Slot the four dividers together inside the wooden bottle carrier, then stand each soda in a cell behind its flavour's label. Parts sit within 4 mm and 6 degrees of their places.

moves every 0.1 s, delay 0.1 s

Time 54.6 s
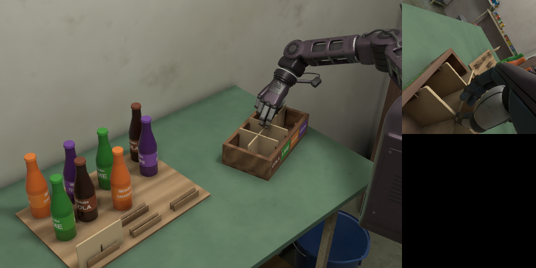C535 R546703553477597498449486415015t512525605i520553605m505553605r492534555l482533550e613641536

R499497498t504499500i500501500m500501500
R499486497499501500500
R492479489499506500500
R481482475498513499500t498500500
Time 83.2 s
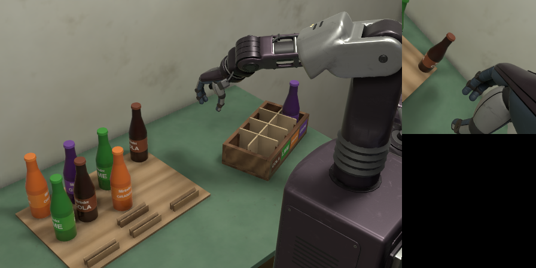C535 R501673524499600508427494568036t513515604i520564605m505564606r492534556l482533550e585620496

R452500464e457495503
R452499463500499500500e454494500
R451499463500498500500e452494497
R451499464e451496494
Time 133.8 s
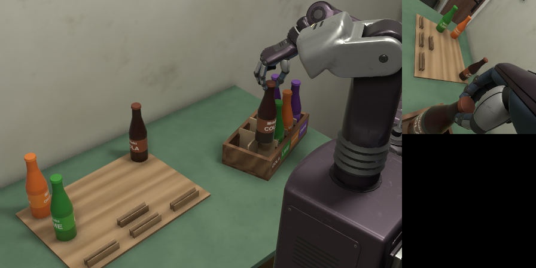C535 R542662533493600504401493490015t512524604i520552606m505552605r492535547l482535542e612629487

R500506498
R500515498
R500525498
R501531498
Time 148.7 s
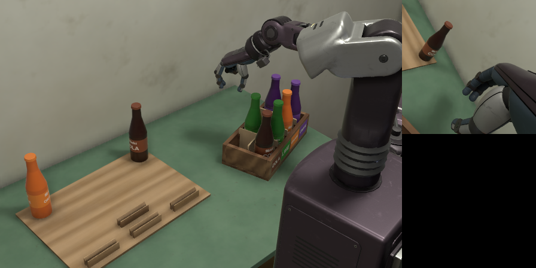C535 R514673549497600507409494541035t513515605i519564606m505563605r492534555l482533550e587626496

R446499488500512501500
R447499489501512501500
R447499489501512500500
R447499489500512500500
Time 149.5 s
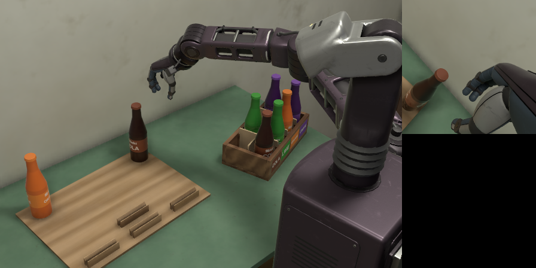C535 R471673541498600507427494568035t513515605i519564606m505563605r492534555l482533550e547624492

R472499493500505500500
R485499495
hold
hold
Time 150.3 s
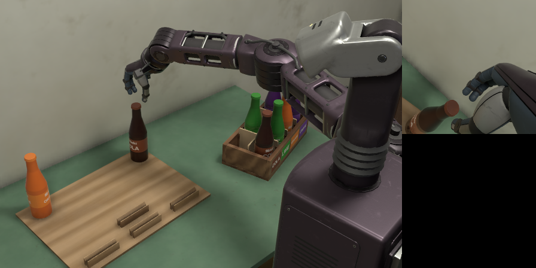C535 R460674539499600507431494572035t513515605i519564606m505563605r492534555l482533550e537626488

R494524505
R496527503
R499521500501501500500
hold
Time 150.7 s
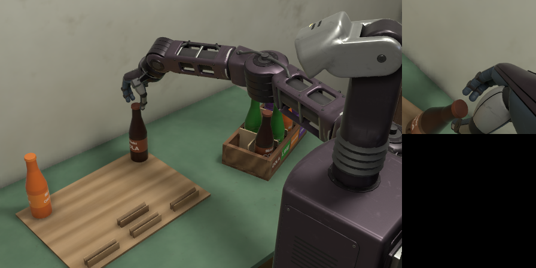C535 R459683541499600507431494572035t513515605i519564606m505563605r492534555l482533550e533633486

hold
hold
R500499498
Rt500505500i501494500m500495500
hold
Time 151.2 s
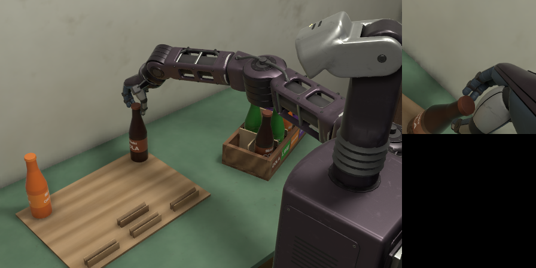C535 R459684541499600508431494572035t513515605i519563606m505563605r492534555l482533550e533633486

Rt500505500i500494500m500495500
Rt500505500i500494500m500495500
Rt500505500i500494500m500495500
Rt500505500i500494500m500495500
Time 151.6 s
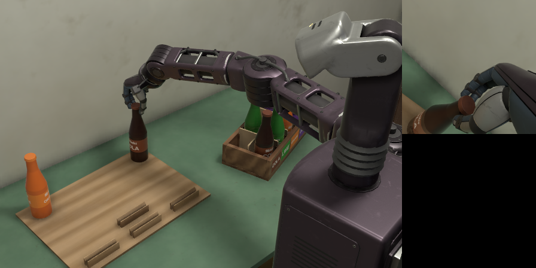C535 R459684541499600508431494572022t513522605i520556606m505556605r492534555l482533550e533633486

Rt500500499i500499500m500495500
Rt500502499i499497499m500499500
Rt501511497i499493498m500497498r500500499
Rt502520495i498490497m500494497r500500498l500500498
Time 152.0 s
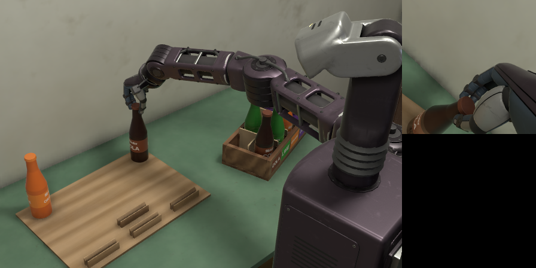C535 R459684541499600508431494572018t513522604i520553606m505553605r492534555l482533550e533633486

R501496498500499500500t502522493i498489496m500492496l501500498
R502481498500497500500i498489496r500500497
R503463499500495500500t502521493i498488496m500491496l501501498e508479504
R510456498500495500500t502522492i498487496m500490496r500500498e515473508
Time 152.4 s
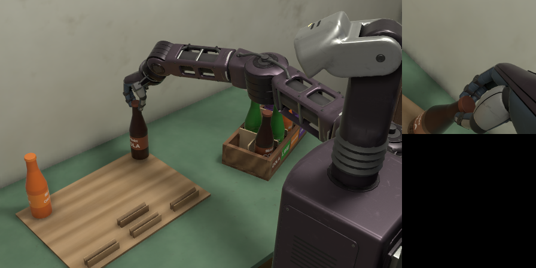C535 R459678541499600508429494570016t513524604i520553606m505553605r492534552l482533547e535629487

R518458497r500500498l500500498e525474511
R530468497500493500500r500500498l500500498e539480516
R538473499500487500500e548485517
R548482499500482500500r500501498l500500498e557493517
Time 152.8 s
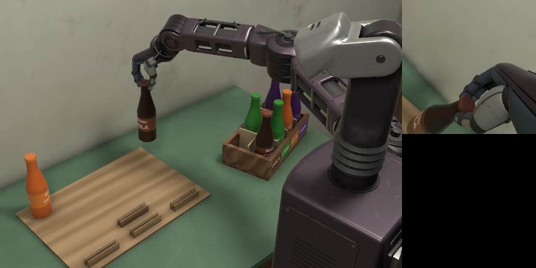C535 R470665541498600508422494562016t513525604i520553606m506553605r492534550l482534545e549621493

R553487498500481500500e561500513
R558493497500480500500e560505510
R559495497500479500500e557509505
R559497498500479500500m499490495r500501499l500501499e554509500
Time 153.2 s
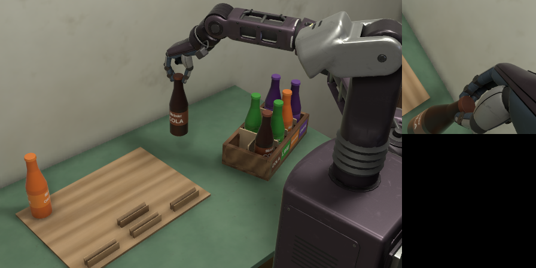C535 R495662541496600507406493535016t512525604i520553606m506553605r492534549l482534544e574622497

R560498498500480500500
R559498498499481500500
R557498498499481500500
R550498498500483500500t503522492r500501499l500501500
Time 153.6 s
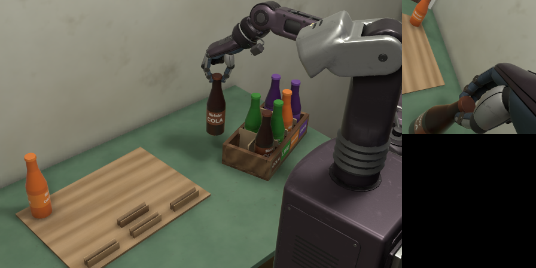C535 R516662540494600506401493512016t512525604i520553606m505553605r492535548l482535543e592625495

R541499498500487499500
R528498498500492499500
R517498498
R508498498
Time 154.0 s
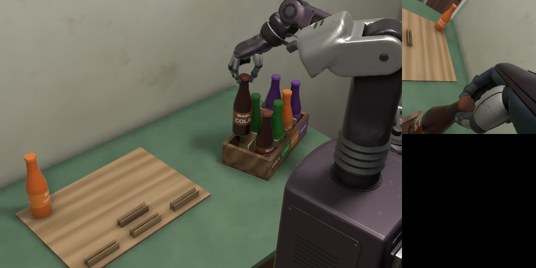C535 R528662540494600505400494499016t513525604i520553606m505553605r492536547l481535543e599627493

hold
hold
hold
R500507498
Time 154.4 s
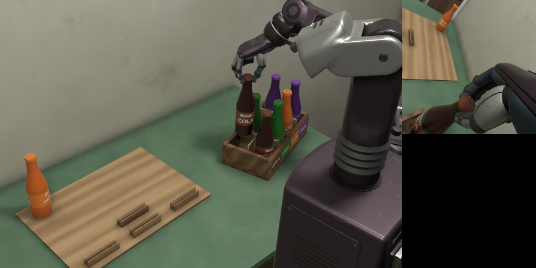C535 R529662540494600505400494499016t513525604i520553606m505553605r492536547l481535543e600627493

R500516498
R501526498
R501531498
R501534498
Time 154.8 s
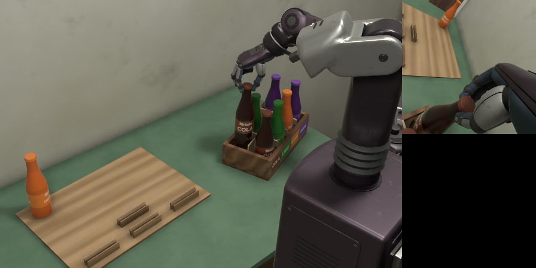C535 R529672540494600505400494499016t513525604i520553606m505553605r492536547l481535543e601630493

R500532498
R500524498
R500515498e499502501
R500506498e499499501
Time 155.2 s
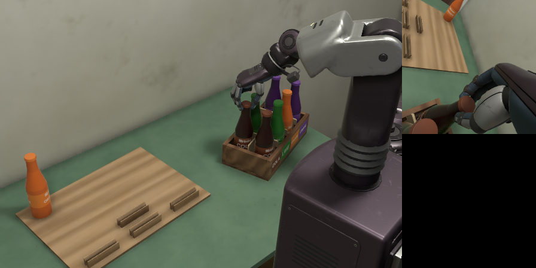C535 R529684540494600505400494499016t513525604i520553606m505553605r492536547l481535543e600633493

hold
hold
hold
R500499499t502517495i499490497m500493497
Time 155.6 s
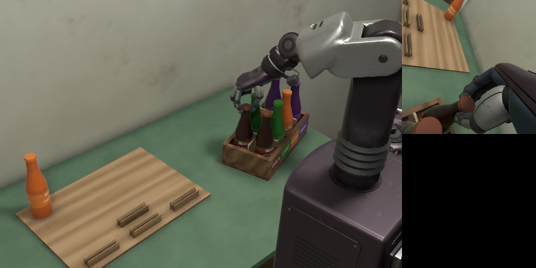C535 R529684540494600505400494499015t513525604i520553606m505553605r492536547l481535543e600633493

Rt501506499i500497499m500497499
Rt500499500i500501500m500501500
Rt500497500i499504500m500503500
Rt500495500i499505500m500505500
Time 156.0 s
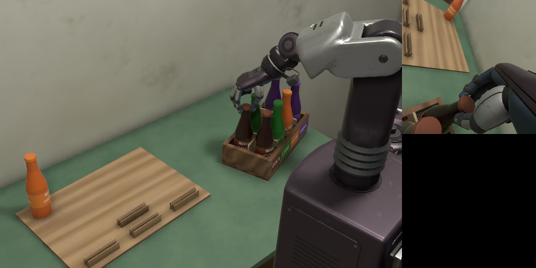C535 R529684540494600505400494499020t512522605i521555606m505554605r492536547l481535543e600633493

Rt500491499i500511499m500511499r500498502l501498502
Rt500493500i500508500m500511500r500497503l500499502
Rt500496500m500509500r500498505l500499504
Ri499500500m500501500l500499502
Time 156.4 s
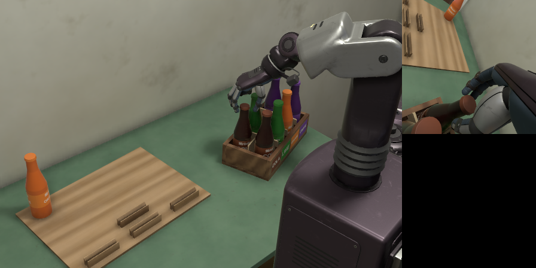C535 R529683540494600505400494499038t512515604i520564606m505566605r492533550l482534545e600633493

Rt500501500m500497500l501498503
R500498498r500500502l501499503
R500489498l500500503
R498479498r500500502l500500502
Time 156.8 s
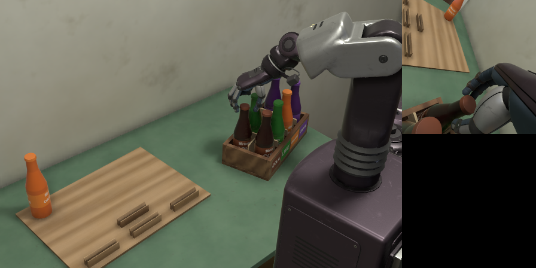C535 R529682540494600505400494499035t512515604i519563606m505563605r492534553l482533549e601632493

R486472494500502500500r500500502
R473472490500505501500
R459481485500507501500
R451492482500508501500
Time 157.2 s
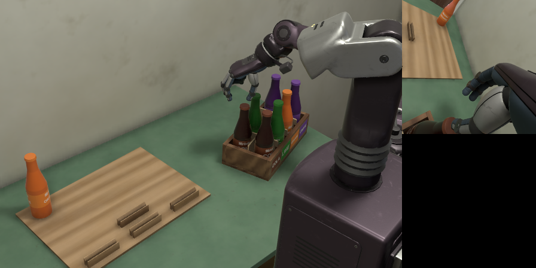C535 R520672537493600505400493505035t512515604i519563606m505563605r492533555l482533550e597629494

R448499481500508500500e472492507
R447499481500508501500
R447499481501509501500
R447500480501509501500
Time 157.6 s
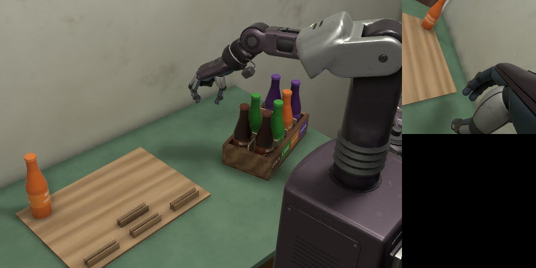C535 R498672530494600506402493517035t512515604i519563606m505563605r492533555l482533550e584627497

R448499480500509501500
R448499480500510501500
R448499480500510501500
R448499481501510501500e452494495
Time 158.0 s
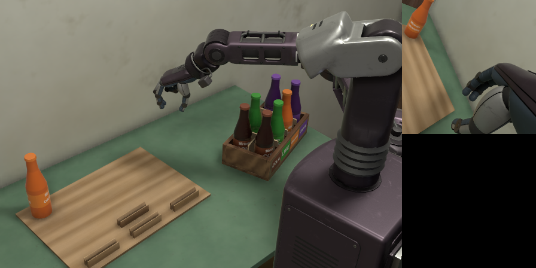C535 R477672522494600507405492530035t512515604i519563606m505563605r492533555l482533550e567625497

R448499481501509501500e451493491
R448499481501509501500e450494487
R448499480500509502500
R448499480500509501500
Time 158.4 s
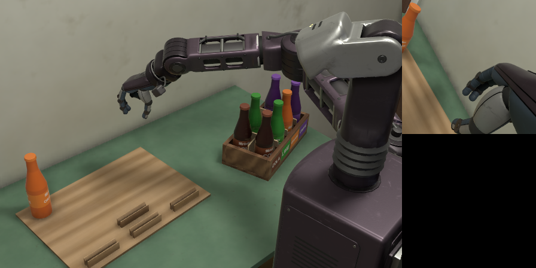C535 R456672515494599508409491541035t512515604i519563606m505563605r492534555l482533550e546623492

R449499481501508501500
R451499482501507501500
R461500485501505501500
R472499489500504501500
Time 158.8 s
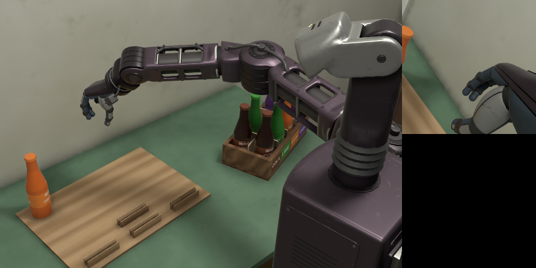C535 R436672508494599509414490550035t512515604i519563606m505563605r492534555l482533550e526625481

R486499494
R496499497
R500499499
R500499499501500500500
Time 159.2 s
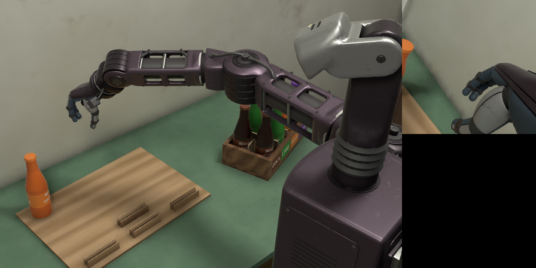C535 R433672507493599509415490552035t512515604i519563606m505563605r492534555l482533550e522626477

hold
hold
B501504502
B503516507
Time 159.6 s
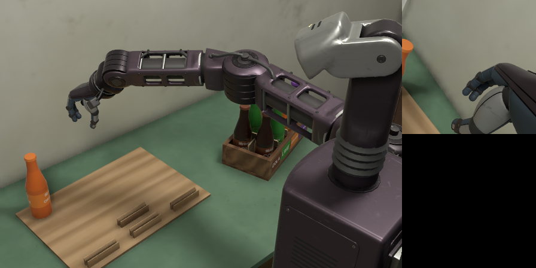C535 R432672506493599509415489552035t512515604i519563606m505563605r492534555l482533550e521626477

B506531514
B508542518
B508544519
B507537515
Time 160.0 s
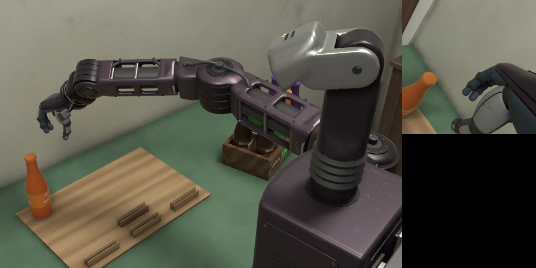C535 R412672489493599509413490547035t512515604i519563606m505563605r492534555l482533550e503626464

R505499502 B504521509
hold
hold
hold
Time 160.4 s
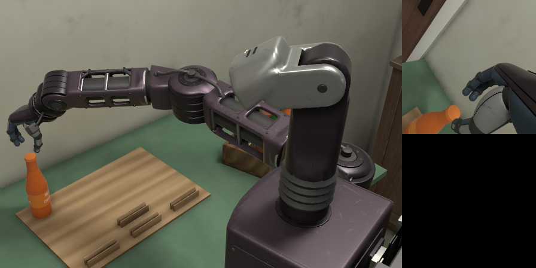C535 R408672484493599509412489546035t512515604i519563606m505563605r492533555l482533550e498626461

hold
hold
hold
hold
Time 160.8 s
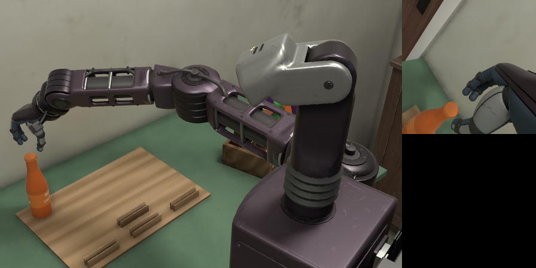C535 R407672484493599509412490546035t512515604i519563606m505563605r492534555l482533550e498626461

hold
R498505500
R495513502
R494521503500500499500
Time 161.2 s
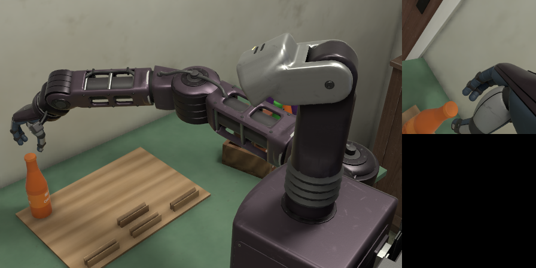C535 R406676485493599509412490546035t512515604i519563606m505563605r492534555l482533550e497628459

R495524503
R498522501500500500500
R500516499
R501509498
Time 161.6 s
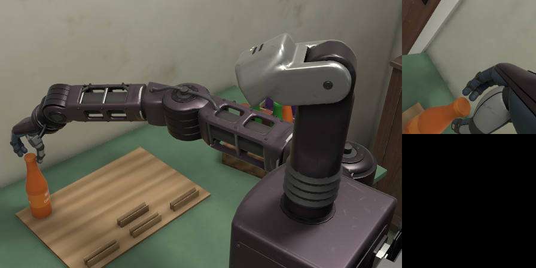C535 R405683486494599509412490546035t512515604i519563606m505563605r492534555l482533550e494634456

hold
hold
hold
R500499499t500505500i501495500m500495500
hold
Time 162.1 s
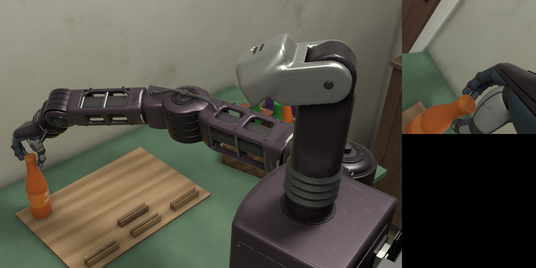C535 R405684486494599509412490546033t512516605i520562606m505562605r492533555l482533550e494635456

Rt500505500i500494500m500495500
Rt500504500i500494500m500495500
Rt500504500i500494500m500495500
Rt500504500i500494500m500495500
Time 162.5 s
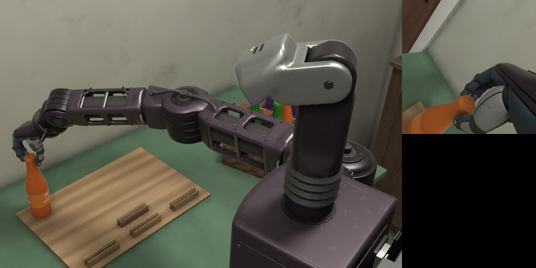C535 R405684486493599509412490546020t513522605i520555606m505555605r492534555l482533550e494635456

Rt500504500i500500499m500495500
Rt500499500m500495500
Rt500505499i499495499m500499499
Rt501512496i499490498m500496497r500501499l500501499
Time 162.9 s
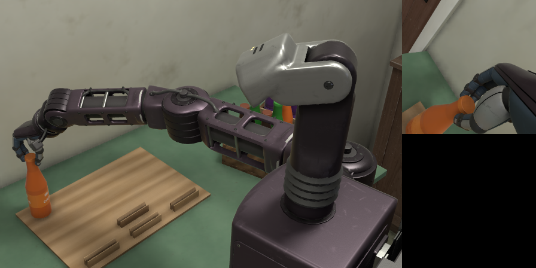C535 R405684486493599509412490546019t513522605i520554605m505552606r492533555l482533550e494635456

Rt501515496m500496498r500500497l501500498
Rt502516495m500494497
R501489498500501500500t502516495i498491497m500493497r500500498l501500498
R501471499500502500500r500500498l500500498
